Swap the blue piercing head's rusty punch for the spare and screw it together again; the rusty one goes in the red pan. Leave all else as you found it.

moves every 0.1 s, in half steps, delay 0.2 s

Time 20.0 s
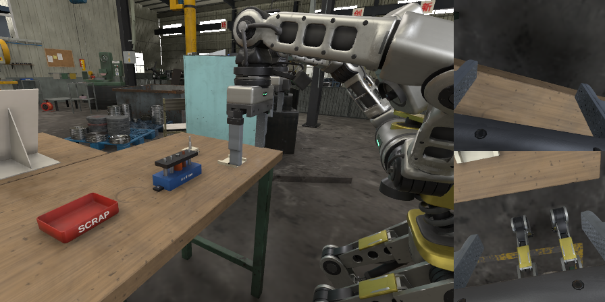C519 R543536461500600500547500588110e611494483 L510538357500600500453500412110e571498321

hold
R500496500 L500496500
R500484500e500484500 L500484500e500484500
R500468500e500466500 L500468500e500468500
R500456500e500458500 L500456500e500458500
R500448500e499458496 L500448500e501456504
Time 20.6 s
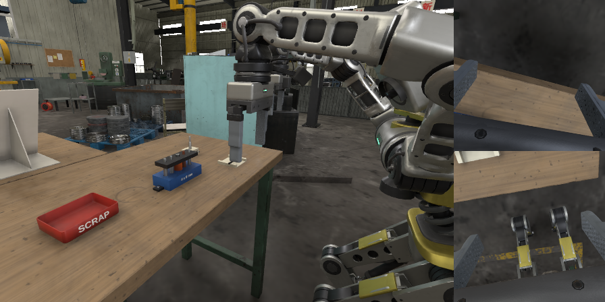C519 R543532461500600500547500588110e611491482 L510534357500600500453500412110e571494321

R500452500e500460498 L500452500e500456502
R500458500e500460500 L500458500e500458500
R500462500e500460500 L500462500e500460500
R500462500e500460500 L500464500e500462500
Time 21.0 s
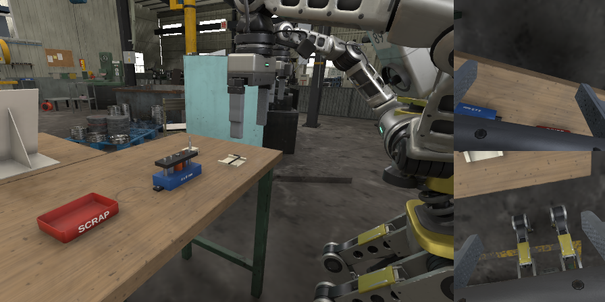C519 R543522461500600500547500588110e611482482 L510524357500600500453500412110e571485322

R500460500e500460500 L500460500e500460500
R500460500e500460500 L500460500e500460500
R500464500e500460502 L500462500e500460498
R500472500e501460504 L500472500e499462496
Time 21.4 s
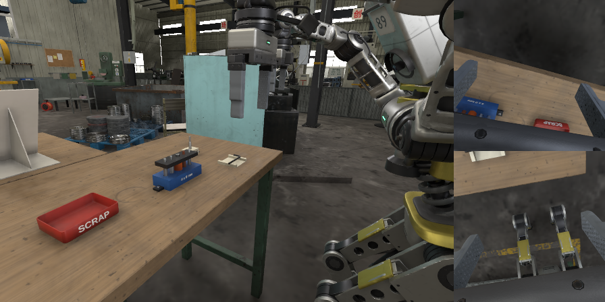C519 R543513461500600500547500588110e611473482 L510515357500600500453500412110e571476322

R500484500e501472504 L500486500e499476496
L500496500
hold
hold
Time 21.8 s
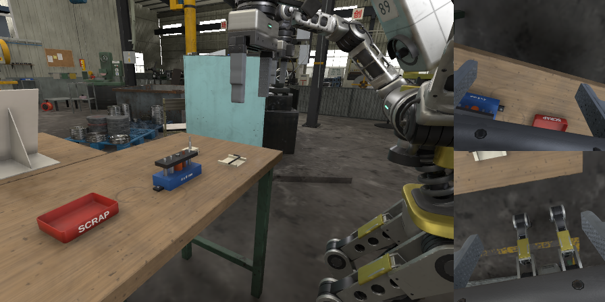C519 R543509461500600500547500588110e611467483 L511512357500600500453500412110e571471321

hold
hold
B500500504
B500500512
B500500522
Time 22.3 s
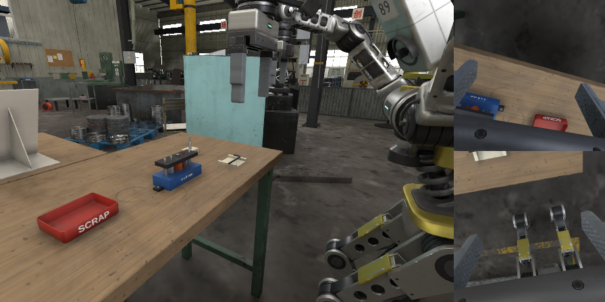C519 R543509461500600500547500588110e611467482 L511511357500600500453500412110e572471321

R500500498 L500500498 B500500533
B500500543
R500500498 L502500498 B500500552
L502500498 B500500560
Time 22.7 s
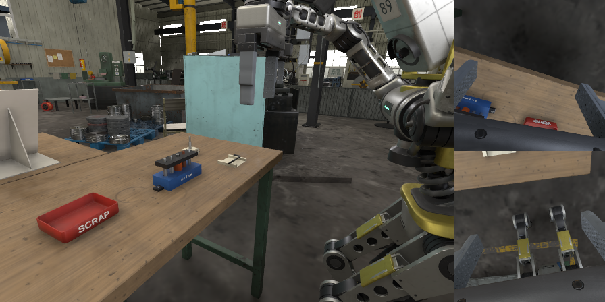C519 R539509453500600500540500592110e604467479 L515511347500600500460500408110e580471314

R500500498 B500500566
B500500571
B500500575
B500500578
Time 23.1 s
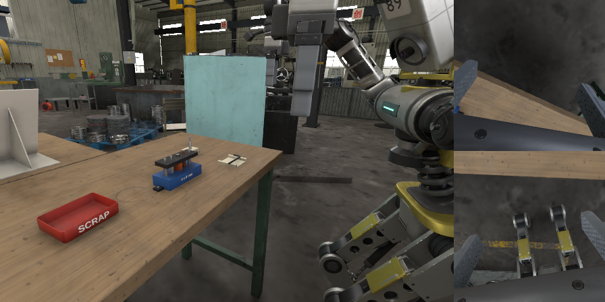C519 R532509433500600500522500597110e590467470 L528511324500600500478500402110e599471304

L502500500 B500500579
B500500578
B500500576
B500500573
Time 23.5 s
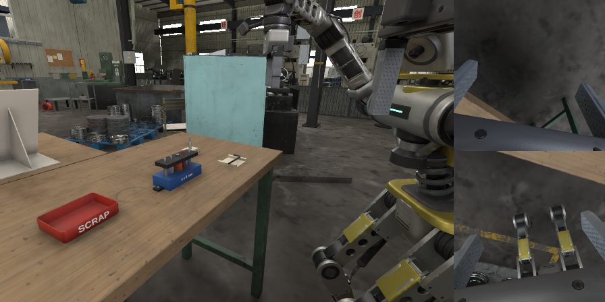C519 R529509406500600500499500600110e576467456 L551511300500600500501500400110e625471297

B500500567
B500500560
B500500553
L498500500 B500500545
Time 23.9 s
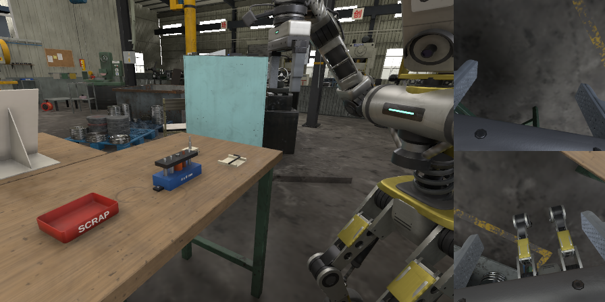C519 R532509382500600500477500597110e568467441 L576511283500600500523500403110e648471296

B500500535
B500500525
R498500502 L498498502 B500500514
L496498503 B501500503
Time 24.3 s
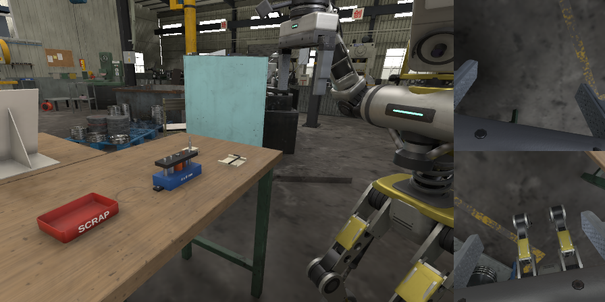C519 R536509369500600500465500594110e564467433 L592512276500600500535500406110e661471297

R498500502 B505500492
B511500480
L498502498 B519499469
R496500501 L496502499 B525499459
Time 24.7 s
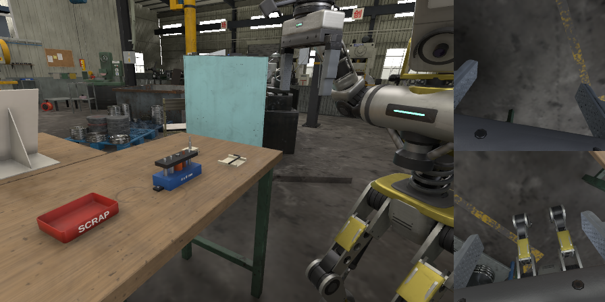C519 R535509369500600500465500594110e563467434 L591511276500600500535500406110e656471296

R496500503 B531499450
B535498442
L498500502 B540498435
B543497429
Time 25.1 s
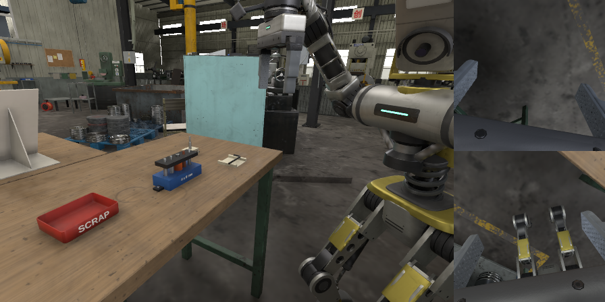C519 R519509380500600500478500598110e555467442 L562511280500600500522500402110e627471292

B545497424
L498500500 B546496422
R500500502 B547497422
B546497424
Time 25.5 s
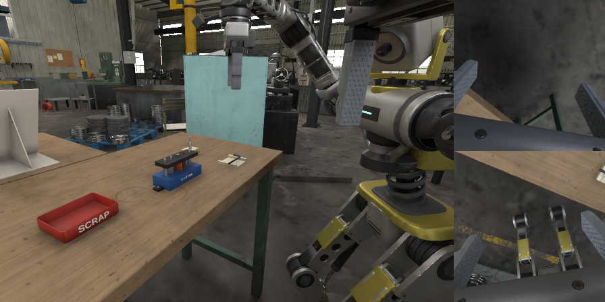C519 R498509402500600500500500600110e546467455 L518511296500600500500500400110e582471293

B544497426
B541497431
B538497437
B534498444
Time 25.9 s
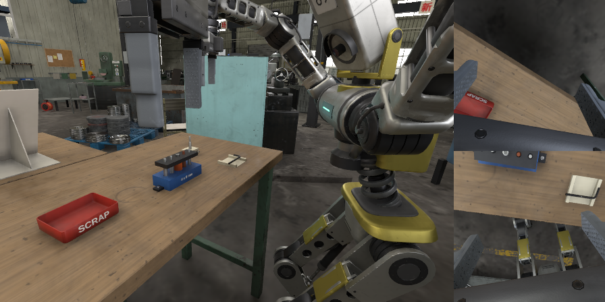C519 R481509431500600500523500597110e541467471 L476511322500600500477500403110e539471304

B529499452
B522499462
L504500497 B516500473
R502498498 B509500484
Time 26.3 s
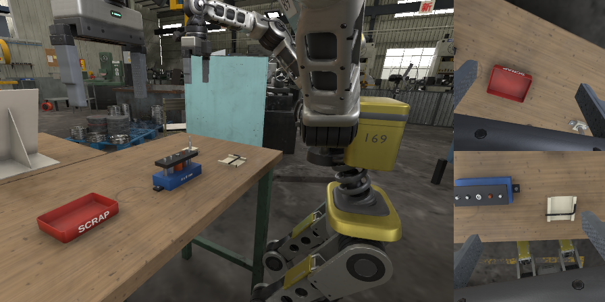C519 R474509452500600500538500592110e539467481 L451511346500600500462500408110e513471317

L503500495
R501500496
hold
hold
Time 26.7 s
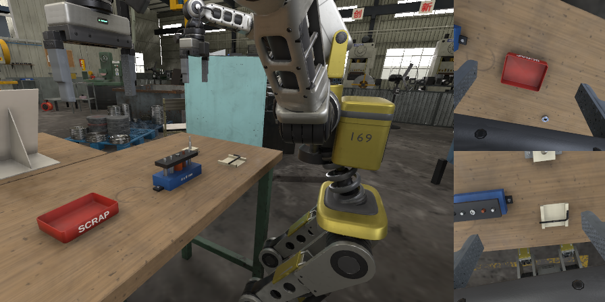C519 R473509458500600500542500591110e539467483 L446512352500600500458500409110e509471319

L498500500
hold
hold
R495516485500546500490 L494524511500532500492
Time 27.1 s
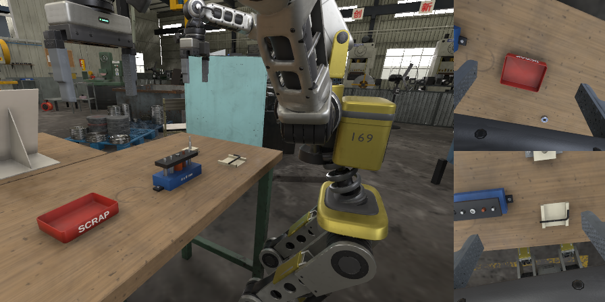C519 R473509457500600500542500591110e539467483 L446511352500600500458500409110e509471319

R492534469500592500480 L489550525500562500485
R489540463500610500500e497492464 L485562527500574500500
R489538463500612500490e492498469 L485558527500574500492
R491538463500612500500e486508480 L487556527500574500500
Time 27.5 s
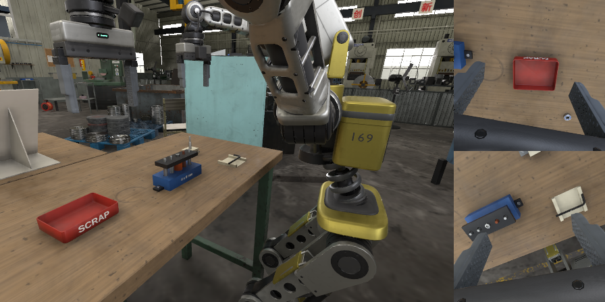C519 R471515452500600500583500556090e538466478 L444520356500600500428500431095e504475318

R489542465500610500490e483512485 L485558529500574500492
R489540465500610500500e481516487 L485560529500574500500
R489538463500612500490e481518487 L487558527500574500493
R491538465500612500500e481518487 L487558527502574500500
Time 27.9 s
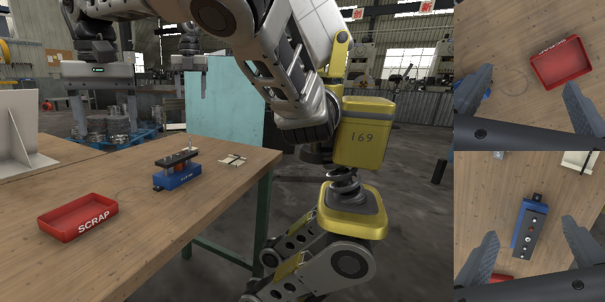C519 R469523444500600500597500476070e534469474 L441533362500600499402500480079e498480318

R491538463500610502490e481520487 L485558527502574500492
R489538463500610502500e479522488 L485558529500574500500
R489538463498612500490e477524486 L487552527500570502500
R489538465498612500500e479524486 L493532516500544502500
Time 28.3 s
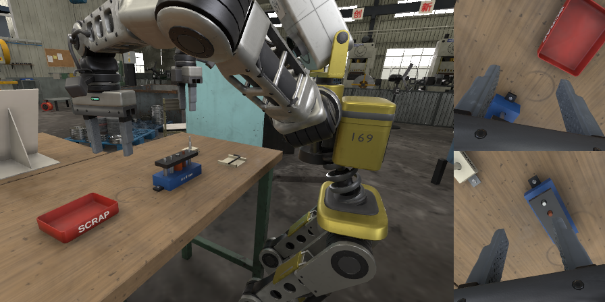C519 R467532436500600500548500412050e530473471 L438546368501600500406501535064e491485321

R491540465500612500490e478526484
R491538463500612500500e477528484 L500500500
R489538463500612500490e477532484
R489540465500612500500e478532480
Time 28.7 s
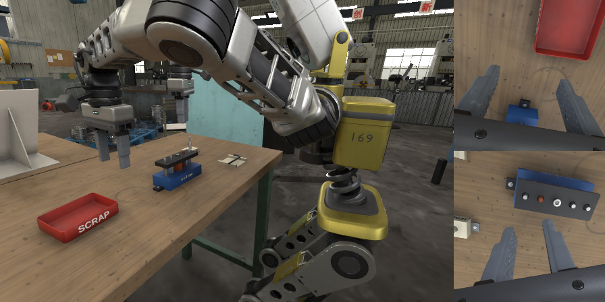C519 R465540428500600500466500406030e525479468 L437550370500600500415500553064e489486321

R490536467500604500500e482532481
R494522479500564500500e489520488
R499506494500524500500e495506497
R500500500
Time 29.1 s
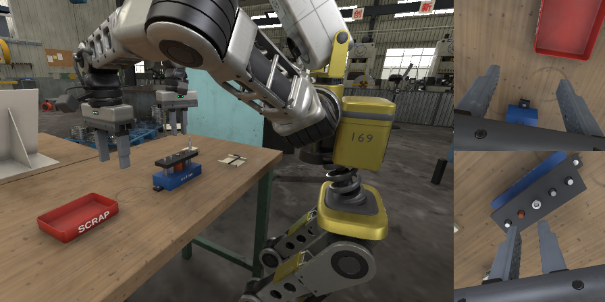C519 R463547422500600500414500449020e521485464 L437550370500600500415500553064e489486321

hold
R500504500500506500500
R497528494500540500500e492516500
R494552489500580500500e482534500
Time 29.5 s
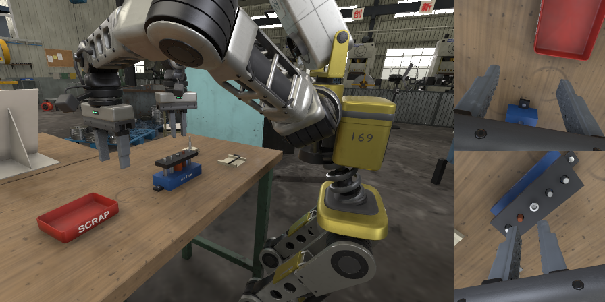C519 R463548422500600500412500453020e521486464 L437550370500600500415500552064e489486321

R493556487500598500500e485532495
R496548491500602500500
R499538496500602500500
R500530500500594500500
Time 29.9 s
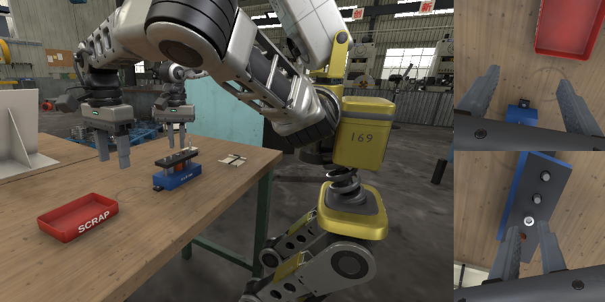C519 R461559420500600500402500517020e518491462 L437550370500600500415500552064e489486321

R500518500500560500500
R500506500
hold
hold
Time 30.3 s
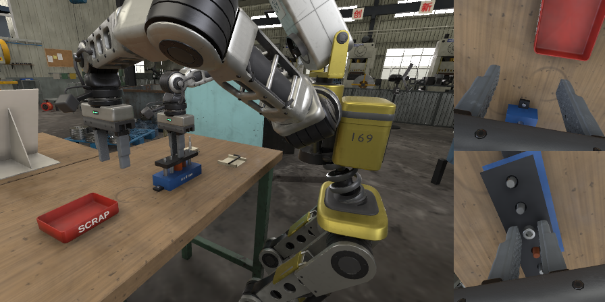C519 R462563419500600500419500559020e518491461 L437550370500600500415500552064e489486321

R500500500500450500480
R500500500500402500500e490520520
R500500500500384500500
R500500500500382500500
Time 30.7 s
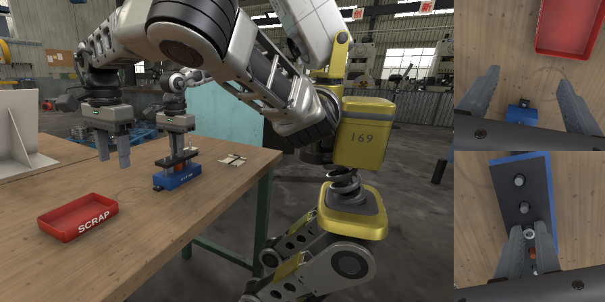C519 R462563419500600500404500527012e517493463 L437550370500600500415500552064e489486321

R500500500500382500500
R500500500500382500500
R500500500500382500500
R500500500500382500500
